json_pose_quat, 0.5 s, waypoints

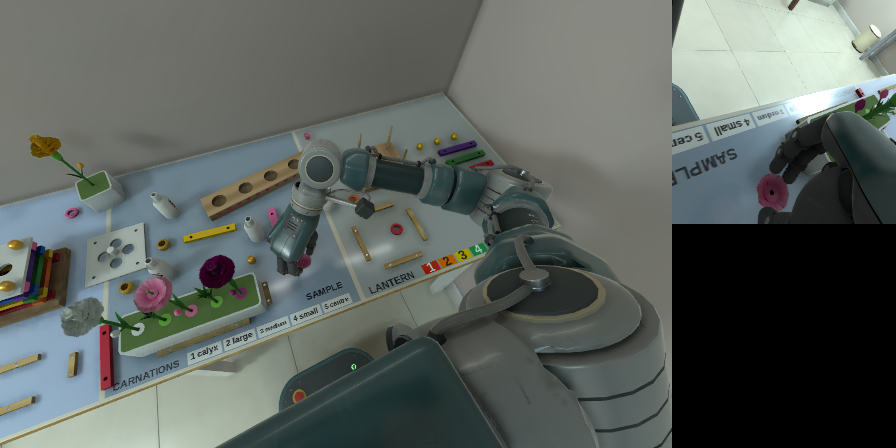R 342 -62 75, 0 1 -100, -49 87 0, 29, tips 16 20 124, 24 65 125, 6 64 126, -10 40 62, -21 40 56. Base. Head -26 60. Camera 112 -33 618, 45 -21 -87, -43 -90 0
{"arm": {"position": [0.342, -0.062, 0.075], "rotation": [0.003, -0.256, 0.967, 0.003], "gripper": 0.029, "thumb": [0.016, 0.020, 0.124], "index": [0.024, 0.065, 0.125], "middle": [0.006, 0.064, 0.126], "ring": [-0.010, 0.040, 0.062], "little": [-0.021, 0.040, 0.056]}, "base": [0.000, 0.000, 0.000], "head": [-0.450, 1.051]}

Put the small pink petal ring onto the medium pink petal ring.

{"arm": {"position": [0.420, 0.004, 0.144], "rotation": [0.008, -0.199, 0.980, 0.006], "gripper": 0.014, "thumb": [0.015, 0.026, 0.124], "index": [0.023, 0.063, 0.125], "middle": [0.006, 0.060, 0.125], "ring": [-0.010, 0.041, 0.061], "little": [-0.022, 0.040, 0.054]}, "head": [-0.450, 1.050]}
